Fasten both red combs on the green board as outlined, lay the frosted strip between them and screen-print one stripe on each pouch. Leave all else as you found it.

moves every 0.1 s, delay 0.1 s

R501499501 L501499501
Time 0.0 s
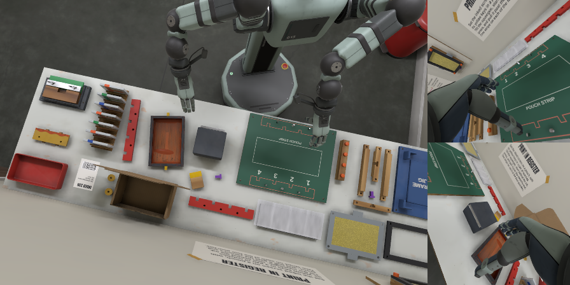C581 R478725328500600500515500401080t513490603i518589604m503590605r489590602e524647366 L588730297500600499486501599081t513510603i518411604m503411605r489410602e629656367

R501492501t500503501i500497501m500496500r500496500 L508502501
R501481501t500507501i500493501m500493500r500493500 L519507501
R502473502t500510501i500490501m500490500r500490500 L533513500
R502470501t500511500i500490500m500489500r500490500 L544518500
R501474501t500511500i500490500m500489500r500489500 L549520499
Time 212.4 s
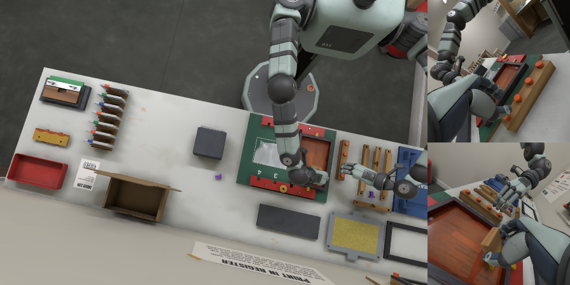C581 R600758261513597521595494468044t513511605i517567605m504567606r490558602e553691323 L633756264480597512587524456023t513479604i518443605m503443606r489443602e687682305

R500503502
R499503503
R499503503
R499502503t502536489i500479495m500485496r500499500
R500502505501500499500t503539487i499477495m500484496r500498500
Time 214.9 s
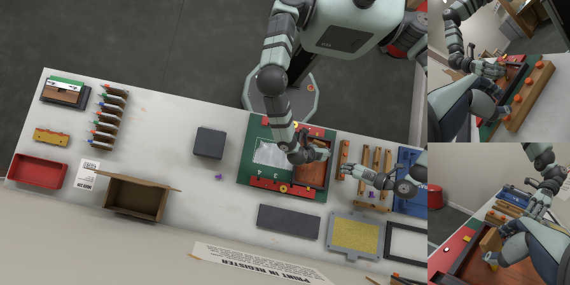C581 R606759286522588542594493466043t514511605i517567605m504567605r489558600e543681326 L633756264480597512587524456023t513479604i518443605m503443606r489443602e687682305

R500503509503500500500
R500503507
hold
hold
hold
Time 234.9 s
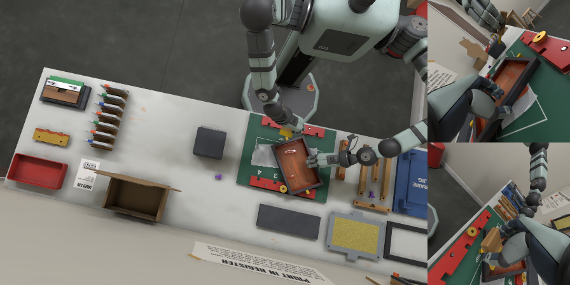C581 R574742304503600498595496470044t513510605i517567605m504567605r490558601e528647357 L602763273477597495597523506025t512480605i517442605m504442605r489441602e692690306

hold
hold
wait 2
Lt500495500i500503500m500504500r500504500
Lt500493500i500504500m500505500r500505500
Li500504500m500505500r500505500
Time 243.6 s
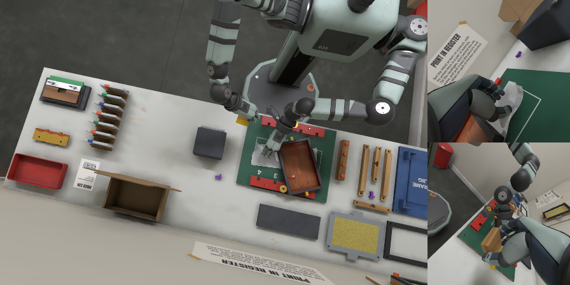C581 R530734314504600497595496470044t513511604i517567605m503567606r490558601e513647378 L554765284482593467543537582023t513479604i517443606m503443605r490442602e634701307

hold
hold
Lt500500501
hold
L503500501499501500500
L504500502499502500500
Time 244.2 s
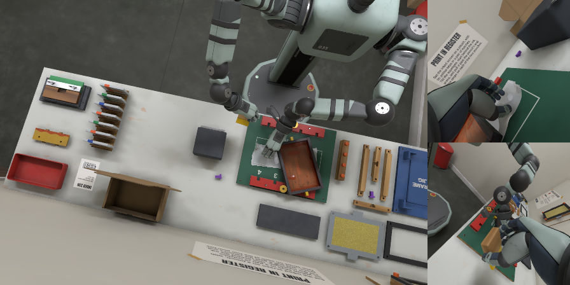C581 R530734315503600497595496470044t513511604i517567605m503567606r490558601e513647378 L555765284482593467543538582021t513477605i517443606m503443605r490442602e634702307

L505499502500502500500t499502500
L505499502500502500500
L504499502500502500500t499503500
L504499502500502500500
L504499502500502500500t499503501
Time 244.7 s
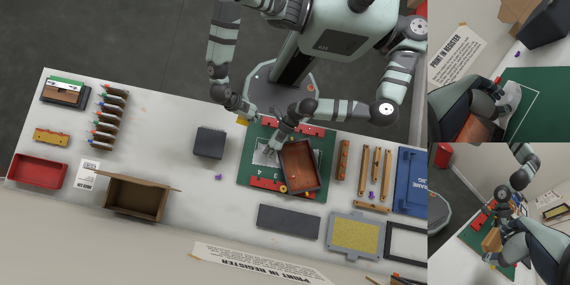C581 R530734314504600497595496470044t513511604i517567605m503567606r490558601e513647378 L556765285481593467546538580022t513478604i517443606m503443605r490442602e636700306

L504500503500502500500
L504500502500502500500
L504500502
hold
L501499501t499504500
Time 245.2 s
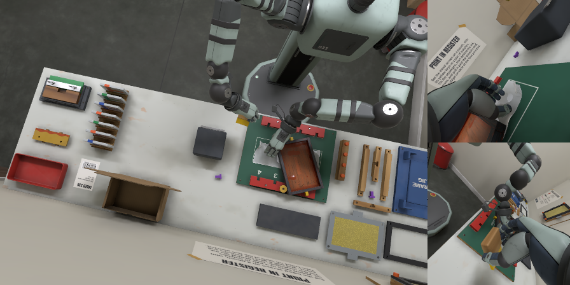C581 R530734314503600497595496470044t513511604i517567605m503567606r490558601e513647378 L558765286480593468549538579021t513477605i517443606m503443605r490442602e639699305

hold
hold
Lt500503500
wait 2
L501500502
L502500502
Lt500502500
hold
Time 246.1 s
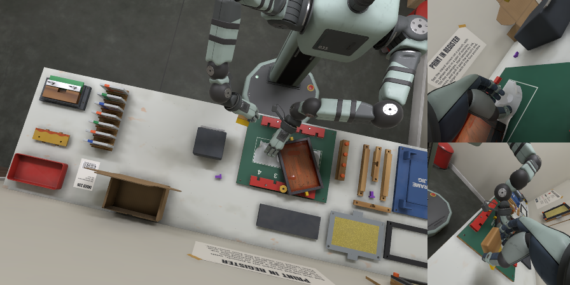C581 R530734314504600497595496470044t513511604i517567605m503567606r490558601e513647378 L558765286480593468549538579023t512479604i517443606m503443605r490442602e639699305

L501499502t500502500
L501497502t500501500
L501495501
R503499500 L501491500t500499500
R512501498 L501483501
R523503496 L503477500500502500500
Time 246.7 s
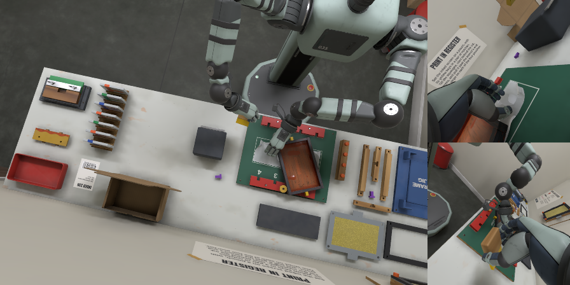C581 R530734314504600497595496470044t513511604i517567605m503567606r490558601e513647378 L558763286480593468549538579024t512480604i517443606m503443605r490442602e639698305

R534505494 L514480496500508499500t500499500
R543506492 L525487492501514498500
R548506490 L530494490501517498500e553483491
R548507490 L531498490501519498500e554490494
R546507491 L530500491501519498500
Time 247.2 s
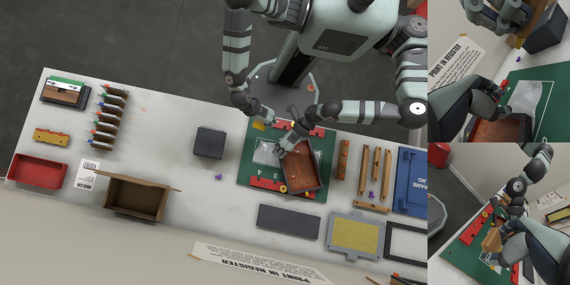C581 R549737310503600497595496470044t513511604i517567605m503567606r490558601e518646370 L566755283478593472563536569023t512479604i517443606m503443605r490442602e655689302

R543506492t502535490i500479496m501485496r500499500e513503477 L529499491500519498500
R537506494t502534490i500480496e512504479 L529499491500519498500
R530505494t501531491i500482496m500486496r500500501e512504482 L530499490500519498500
R521503496r500502501 L530499490500519498500
R514501498r500503501 L530500490501519497500
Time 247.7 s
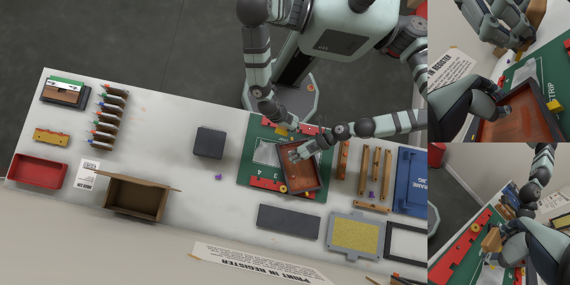C581 R571741305503600497595496470044t513511604i517567605m504567606r490557601e526646359 L582755278474595482585532543023t512479604i517443606m503443605r490442602e680686303

R507500500 L529500490501519497500
L528500490501518497500
Rt502532492i500483497r500499500 L527501491501517497500
L526501492500517498500
L522502494500514498500
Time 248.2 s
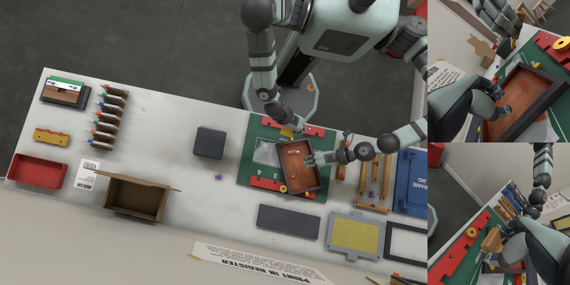C581 R575742305503600497595496470044t512510604i517567605m504567605r490559602e528647358 L598756272475596492596526512023t512479604i517443606m503443605r490442602e690685306

L516505496501510498500
Rr500501500 L509510498501506499500
L504515500500503499500e496512496
L501515501
L500513501500500500500
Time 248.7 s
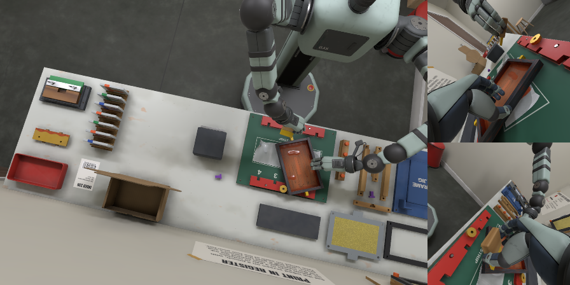C581 R574741305504600497595496470044t512510604i517567605m504567605r490559602e528647358 L605760270476597497597524495023t512479604i517443606m503443605r490442602e691687306

Rt503532492r500499500 L500507502
hold
L500499501
hold
Rr500501500
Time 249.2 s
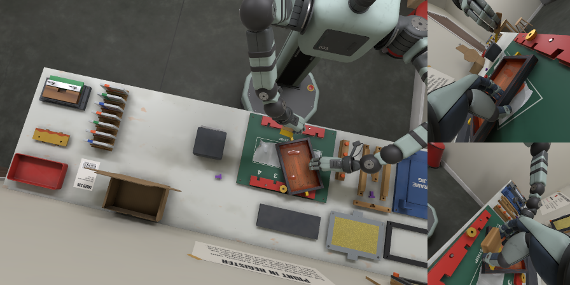C581 R574741305504600497595496470044t513510604i517567605m503567605r490558602e528647357 L606764270476597497597524495023t512479604i517443606m503443605r490442602e690689306

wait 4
R499500501 L499499501
hold
R499499501
hold
hold
L499500502
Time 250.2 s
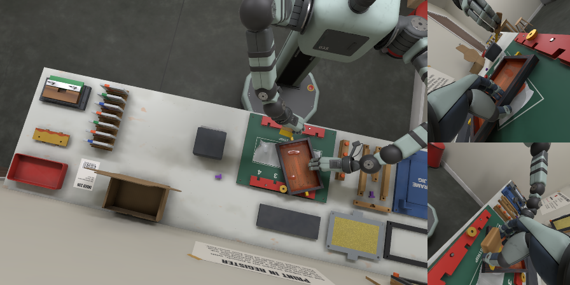C581 R574742304504600497595496470044t513510604i517567605m504567605r490559602e527647358 L605764270476597497597524495023t512479604i517443606m503443605r490442602e690689306

L498500502499499500500
hold
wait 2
L500499501t500497500i500504500m500503500r500504500
Lt500496500i500506500m500504500r500505500
Lt500496500i500506499m500504500r500505500
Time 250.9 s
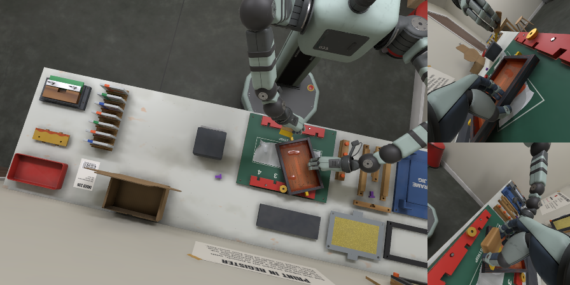C581 R574741304504600497595496470044t513510604i517567605m503567605r490559602e527647358 L605764270476597496597524496022t512478604i517444606m503444605r490443602e690689306

Lt500496500i500506499m500505500r500505500
Lt500501500i500505500m500504500r500505500
Lm500505500r500505500
Li500499500m500505500r500506500
Lm500505500r500506500
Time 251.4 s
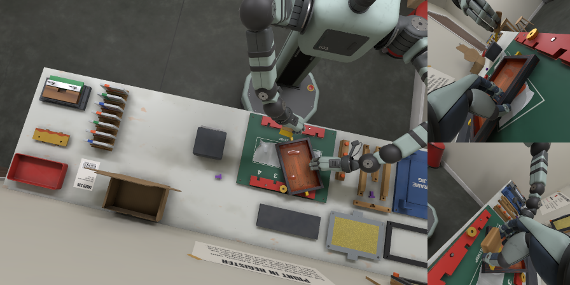C581 R574741304504600497595496470044t513510604i517567605m504567605r490559602e527647358 L605764270476597496597524496012t513476604i517451606m503451605r490451602e690689305

Lm500505500r500505500
Lt500495499i500503499m500501499
Lt501485496i500509497m500503498
Lt502477492i499514495m501505497
Lt502477492i499513495m501506497
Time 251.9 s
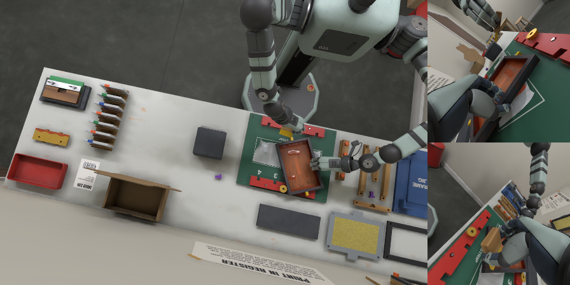C581 R574742304504600497595496470044t513510604i517567605m504567605r490559602e527647358 L605764270476597496597524496008t513475604i518452605m503455605r489457603e690689306

Lt502478491i499514494m501508496r501505498
Lt502477491i500515494
Lr501505497
Lt502476490i499516493m500508496
Lt501475489
L500498501t501474489r500503498
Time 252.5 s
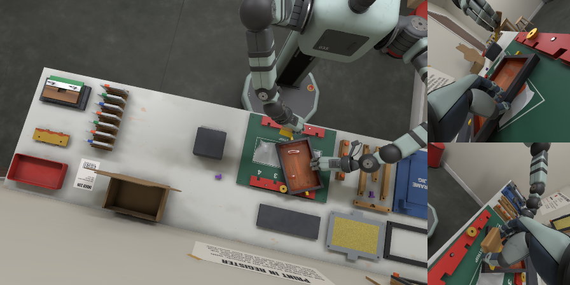C581 R574742304504600497595496470044t513510604i517567605m504567605r490559602e527647358 L605764270476597496597524496006t514473604i520453605m504456605r490459602e690689305

L500495501
L500491501
L500487501
L500484501
L500484501500502500500
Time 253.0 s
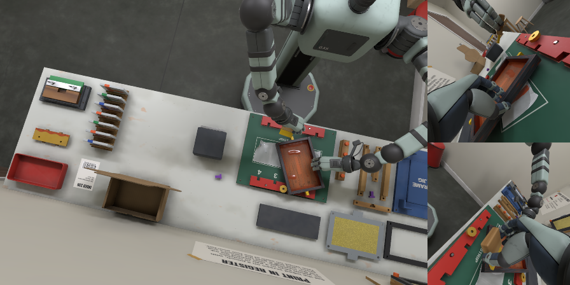C581 R574742304504600497595496470044t513510604i517567605m504567605r490559602e527647358 L605761270476597496597523496006t514473604i520453605m504456605r489458602e690687306

L501486501500504500500
L502491500501508500500
L503496500502513500500
R500500501 L503499500502516500500
L503500500502517500500t500474488i497517492
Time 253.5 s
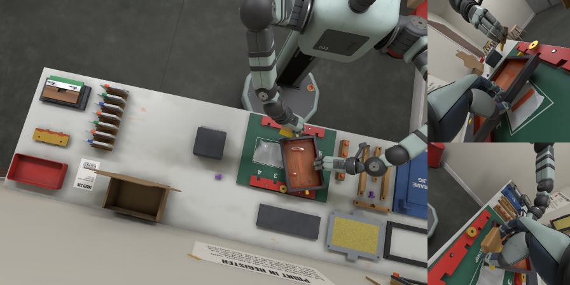C581 R574741305504600497595496470044t513510604i517567605m504567605r490559602e527647358 L605756270477597501596523484006t514473604i520453605m503456605r489458602e688684306

L503499500502515500500
L503499501502513500500
L503499501501510500500t500476489
L502499501501507500500
L501499501501504500500
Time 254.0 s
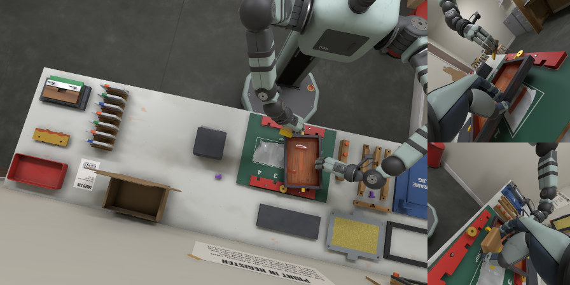C581 R574742304504600497595496470044t513510604i517567605m504567605r490559602e527647358 L607756270479597510589524461005t514472604i515452605m503455605r489459601e680685303

hold
hold
hold
Lt498477490i502519491r501502499
hold
hold
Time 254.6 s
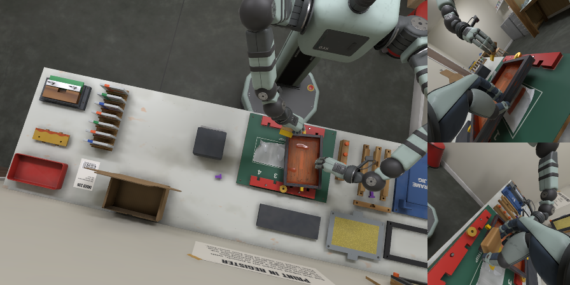C581 R574742305504600497595496470044t513510604i517567605m504567605r490559602e527647358 L607756270479597512587524458005t514472603i515452605m503456605r489459601e679686303

L501501501500501502500
L502505501501502504500
L503509501502503506500
L502512501502504508500
L502511501502504508500
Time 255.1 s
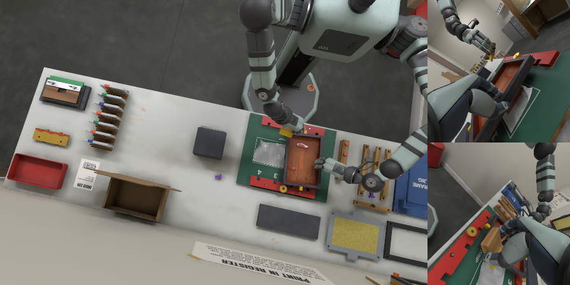C581 R574742305504600497595496470044t513510604i517567605m504567605r490559602e527647358 L607758270475596514585529456006t514472604i515452605m503455605r490459601e679690302

L502509501502503506500t497477490r500501500
L501508501501502504500
L498508502
L496505502i501519491r501503499
L494502501
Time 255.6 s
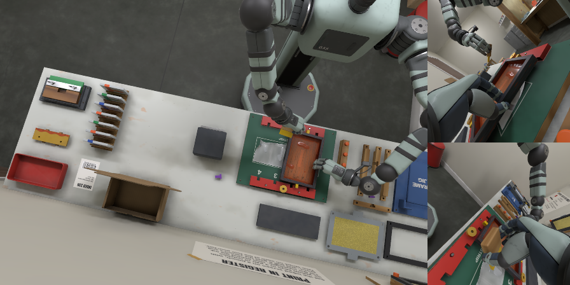C581 R574742304504600497595496470044t513510604i517567605m504567605r490559602e527647358 L607764270467593518580538453006t512472604i515452605m503455605r489457602e678698302

L493500504
L494500508i497517492
L493499507
L493499505t498474489i496515493m500506497r500502499
L494499504
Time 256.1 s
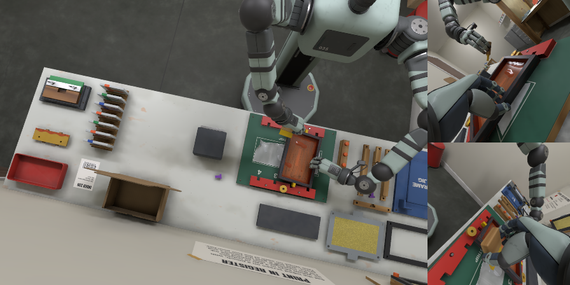C581 R574742304504600497595496470044t513510604i517567605m504567605r490559602e527647358 L604765271467593517580537453006t513475604i522454605m504457604r490459602e677698301

L496500503500500499500
L499501502498500492500
L501502502497500486500t500473488m501505497
L501502502498501489500
hold
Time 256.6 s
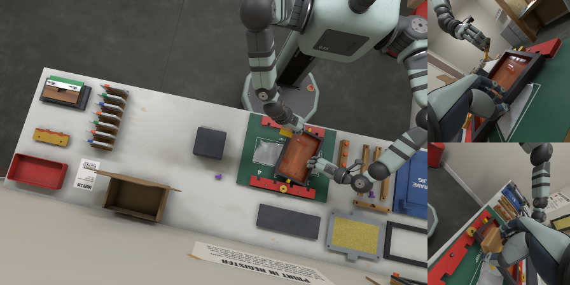C581 R574742305504600497595496470044t513510604i517567605m504567605r490559602e527647358 L602765271477596515584528453006t511475604i522455605m503456605r490457603e672694301

L502502502500500499500
Lt502473489i494514493r501504498
hold
hold
hold
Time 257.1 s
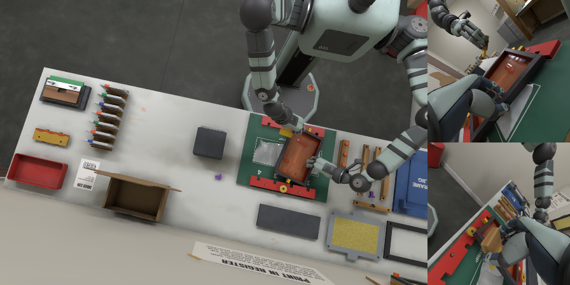C581 R574742305504600497595496470044t513510604i517567605m504567605r490559602e527647358 L602765271481597515584524452006t511474604i519455605m503456604r490457603e671693301

hold
L502501501t504473489
L502500501
L501496501
L501492501
L501488501
L500486501
L500487501
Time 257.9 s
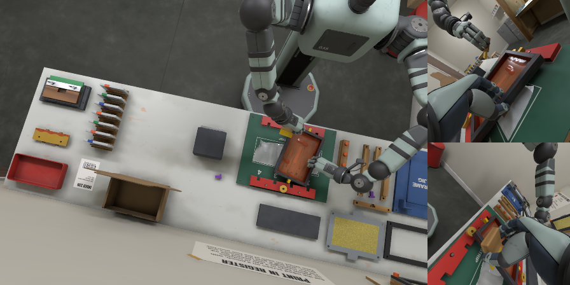C581 R574742304504600497595496470044t513510604i517567605m504567605r490559602e527647358 L603763271481597515584524452006t511474604i518455605m503456605r490457603e672691301

L500489501t505473488i498516492
L500492501
hold
hold
hold
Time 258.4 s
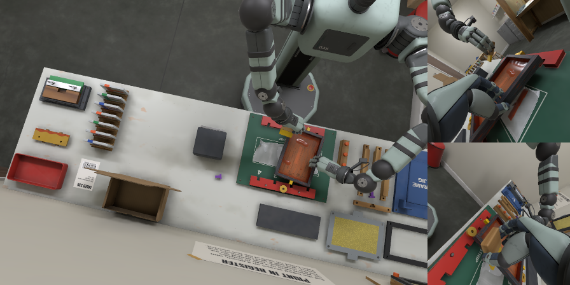C581 R574742305504600497595496470044t513510604i517567605m503567605r490559602e527647358 L603758271481597515585524452006t512473604i518453605m503455605r490457603e672688302

hold
L503501501500499501500t504475489i498518491m501507497
L505503501500497502500
L508505500501495503500
L510506499501494504500
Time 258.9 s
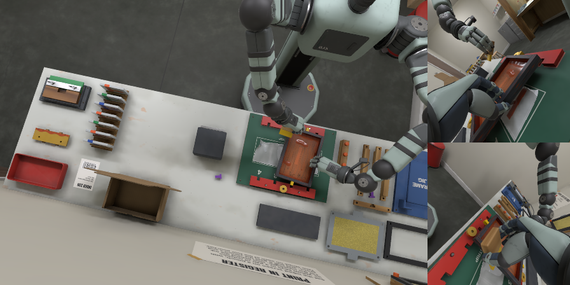C581 R574742305504600497595496470044t513510604i517567605m504567605r490559602e527647358 L603759271480597515585525454006t513473604i518453605m503455605r490457603e674689302

L509506499500494504500
L507505501500496503500
L504506501501498502500
L500507501
L496505500
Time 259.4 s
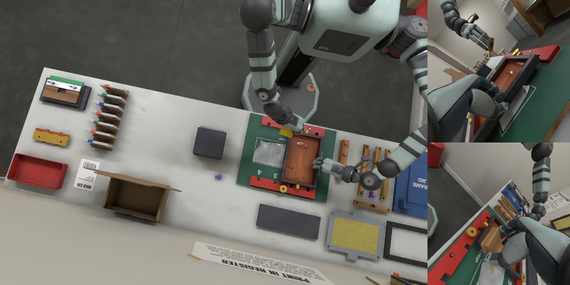C581 R574742305504600497595496470044t513510604i517567605m504567605r490559602e527647358 L607763270473595514587530461006t513473604i518453605m503455605r490457602e680692302

L494502501
L494501505
L494500507
L493500505
L492500502
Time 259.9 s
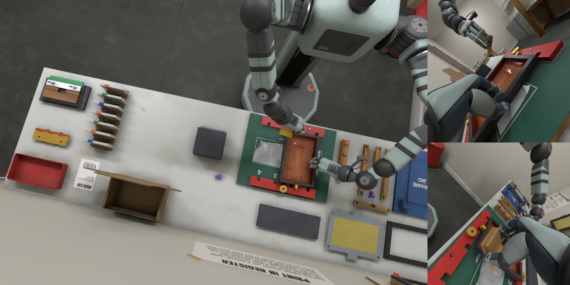C581 R574742304504600497595496470044t513510604i517567605m504567605r490559602e527647358 L604765271473595514587530462006t513473604i518453605m503456605r490458602e679694302

L494500501
L496499501499500499500
L499500501499500497500e495501499
L500500501498500495500e494497499
Ri499482497m501487497r500499500 L501500501499500496500
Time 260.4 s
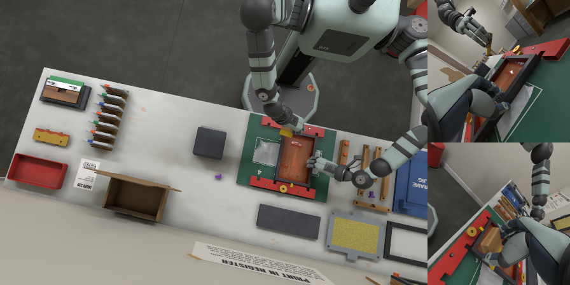C581 R574742304503600497595496470044t513510604i517567605m504567605r490559602e527646357 L602766272475596514588528461006t513473604i518453605m503456605r490458602e676694302

hold
L501500501500499499500
Rr500501500
hold
hold
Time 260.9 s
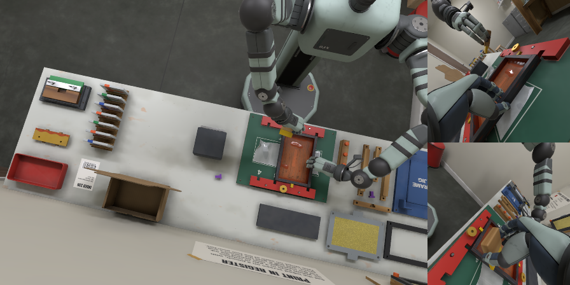C581 R574742305504600497595496470044t513510604i516567605m504567605r490558602e527646357 L602766272480597512589524461006t513473604i518453605m503456605r490458602e675692301

hold
R504500499504500499500r500499500 Lt501485495i499510495m500504498r500502499
R509502496509500497500 Lt500499500i500501500m500501500r500501500
R513504493513500495500 L501498501t500501500i500499500m500499500r500499500
R516504491515500494500
R517504491516500494500 L500497501t500500499i500499500m500499500r500499500
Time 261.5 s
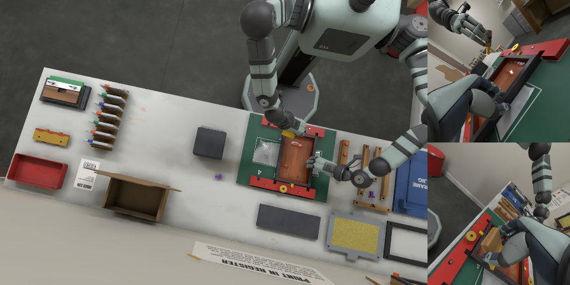C581 R577743303508599509595495469044t513510604i516567605m504567605r490558602e528650352 L602766272480597512589524462009t513475604i518452606m503455606r490457603e675692301

R517505491517500494500r500501500 L500496501m500499500r500498500
R517505491516500493500 L500494502t500504500i500496500m500496500r500495500
R517505492515501493500 L501492502t500507500i500492499m500489499r500490500
R514507493513501495500 L502489501t500505501i500493500r500492499
R511509495510500496500r500499500 L506486500500501500500t500501501m500493500r500491500
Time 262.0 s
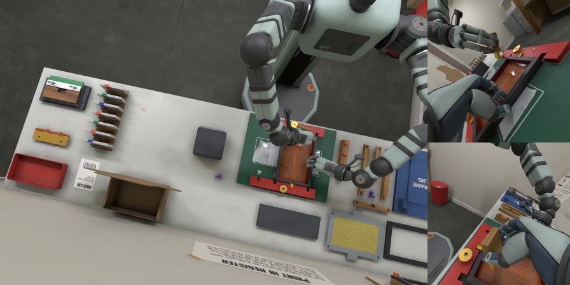C581 R587745298519590539594494467044t513510604i516567605m504567605r490559602e529664339 L602763272480597512589524462017t513479604i518448605m503450605r490451602e676691302

R507514498506500497500 L516487498499502500500t500498500
R503518500503500498500 L525489495499502500500
R501517501 L527491495499502501500
R501514501r500501500 L523492496499502501500t500499500
L517494498500502500500r499500500
